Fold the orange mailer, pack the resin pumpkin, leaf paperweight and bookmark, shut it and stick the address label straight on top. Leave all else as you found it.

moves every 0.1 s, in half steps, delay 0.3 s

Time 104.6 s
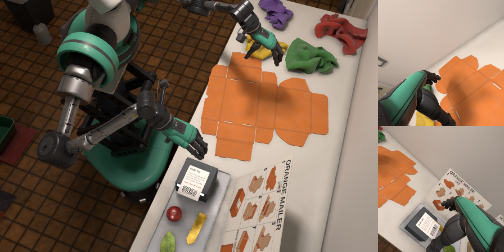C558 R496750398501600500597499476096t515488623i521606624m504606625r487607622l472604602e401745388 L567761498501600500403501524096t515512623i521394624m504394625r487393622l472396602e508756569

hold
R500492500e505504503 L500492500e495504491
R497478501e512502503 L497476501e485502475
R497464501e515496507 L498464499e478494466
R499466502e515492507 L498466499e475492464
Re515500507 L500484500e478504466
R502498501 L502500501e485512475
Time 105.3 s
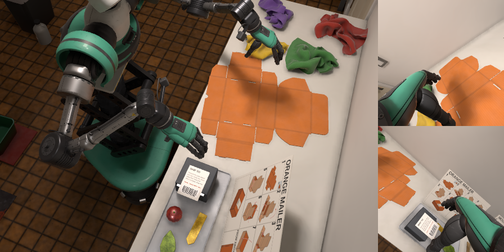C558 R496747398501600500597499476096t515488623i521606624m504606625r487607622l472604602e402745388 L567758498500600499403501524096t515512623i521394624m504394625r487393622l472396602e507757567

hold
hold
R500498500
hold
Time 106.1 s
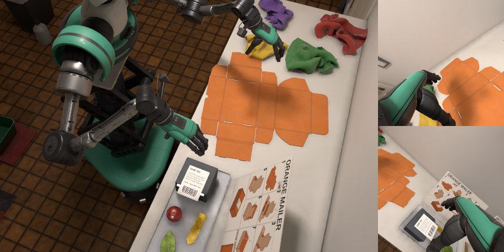C558 R496744398501600500597499476096t515488623i521606624m504606625r487607622l472604602e404744389 L567755498500600500403500524096t515512623i521394624m504394625r487393622l472396602e502757560

B489539470
B490535474
B493524481
hold
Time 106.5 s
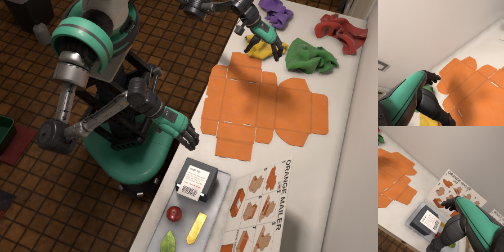C558 R488744405501600500595499470096t515488623i521606624m504606625r487607622l472604602e398744400 L565755501500600500405501530096t515512623i521394624m504394625r487393622l472396602e505757565

hold
hold
hold
hold
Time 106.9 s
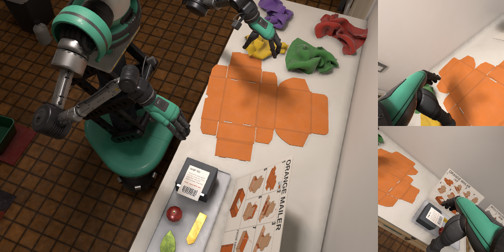C558 R484744411501600499594499465096t515488623i521606624m504606625r487607622l472604602e391744411 L564755503500600499406501534096t515512623i521394624m504394625r487393622l472396602e507757571

hold
hold
hold
hold
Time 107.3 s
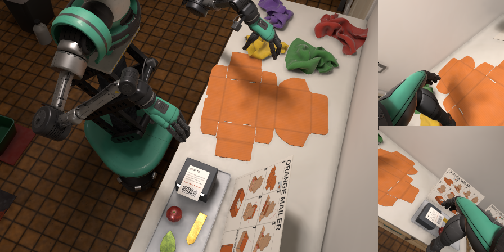C558 R483744411501600500594499465096t515488623i521606624m504606625r487607622l472604602e391744411 L564755503500600499406501534096t515512623i521394624m504394625r487393622l472396602e507757571

hold
hold
Re514518504
Re533542509
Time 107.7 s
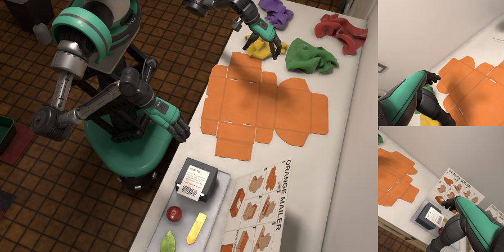C558 R483744410501600500594499465096t515488623i521606624m504606625r487607622l472604602e391744411 L564755502500600500406500534096t515512623i521394624m504394625r487393622l472396602e507757571

Re550560517
Re559562521
Re561558526
Re563554530
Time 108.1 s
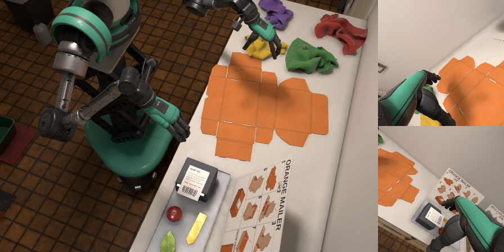C558 R483744410501600500594499465096t515488623i521606624m504606625r487607622l472604602e394748412 L564755503500600500406501534096t515512623i521394624m504394625r487393622l472396602e507757571

Re566548533
R501500503e563540531
Re541524521
hold
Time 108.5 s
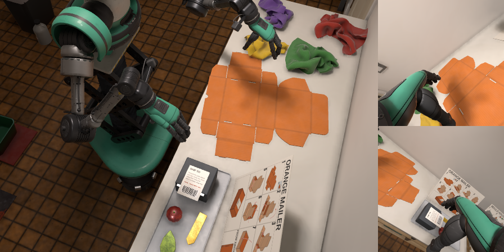C558 R483744410501600500594499465096t515488623i521606624m504606625r487607622l472604602e406761417 L564755503500600500406501534096t515512623i521394624m504394625r487393622l472396602e507757571

hold
hold
hold
R533522513499498502500e485490491 L507518508500498500500e501502516
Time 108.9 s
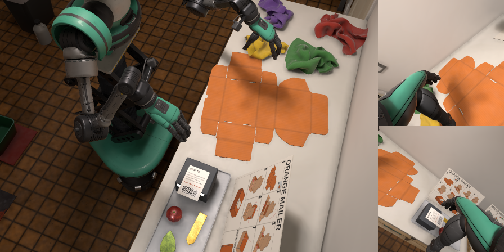C558 R484744411501600500594499465096t515488623i521606624m504606625r487607622l472604602e415766422 L564755503500600500406501534096t515512623i521394624m504394625r487393622l472396602e507757571

R567544527499496502500e474476479 L515538516499496502500e498510523
R585558535501494503500e479468475 L519548520501494503500
R586560538502494501500e508482488 L519548520
R585560535502496501500 L518546519502496501500
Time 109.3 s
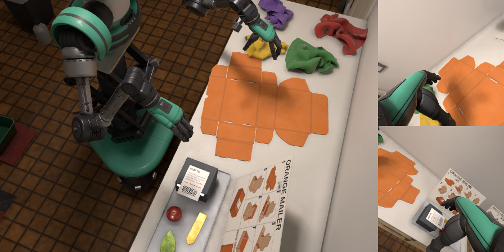C558 R488747412500600499594500466096t515488623i521606624m504606625r487607622l472604602e414765421 L565757503500600500406501533096t515512623i521394624m504394625r487393622l472396602e507757572

R584558537502496501500 L518546519501494503500
R586556538500494500500 L518546517499494502500
R586558538500494500500 L520546518499494502500
R586558538500494500500 L518546519
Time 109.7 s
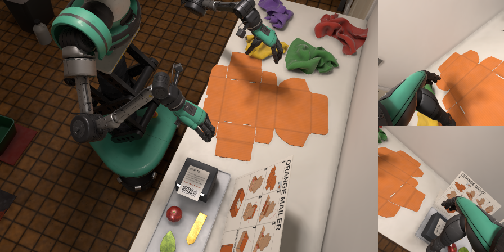C558 R505759419498600500595502469096t515488623i521606624m504606625r487607622l472604602e415762418 L569767507499600500405499530096t515512623i521394624m504394625r487393622l472396602e506761576

R586558538500494500500 L518544519502494501500
R586558538500494500500 L518546519502494501500
R586558538 L518546519499494502500
R587556536501496498500 L518546519499496502500
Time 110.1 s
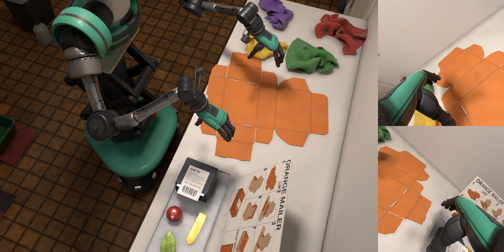C558 R522771426496600501596504473096t515488623i521606624m504606625r487607622l472604602e427764424 L573776511497600500404497527096t515512623i521394624m504394625r487393622l472396602e504764579

R586556538500494500500 L518546519501496503500
R586556538500494500500 L518546517502494501500
R586558538500494500500 L518546517500494500500
R586558538500494500500 L518546519500494500500
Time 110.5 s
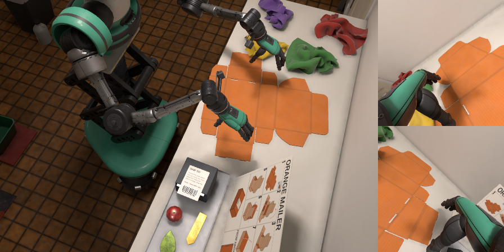C558 R540782433495600501597505477096t515488623i521606624m504606625r487607622l472604602e439766431 L577786515496600501403496523096t515512623i521394624m504394625r487393622l472396602e502766581

R586556538498494499500 L518544519499494502500
R586556538499494497500 L518544519501496503500
R581552534501496498500 L517542517501496503500
R552534522 L510528511
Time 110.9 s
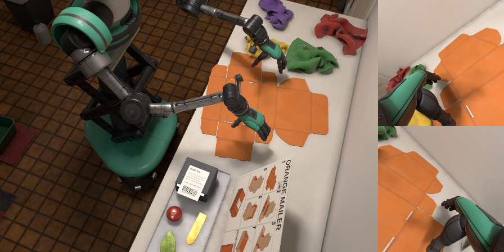C558 R557794441493600501598507481096t515488623i521606624m504606625r487607622l472604602e452763441 L580796518495600501402495519096t515512623i521394624m504394625r487393622l472396602e501768582

R521512512
R501500503499500497500
hold
hold
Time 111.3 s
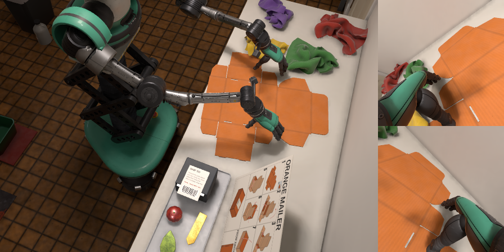C558 R570803446492600502598508483096t515488623i521606624m504606625r487607622l472604602e465755453 L583803521493600501402493517096t515512623i521394624m504394625r487393622l472396602e500769582

hold
R501522498 L500520500
R500542496499500497500 L499536497
R499546497 L497540496
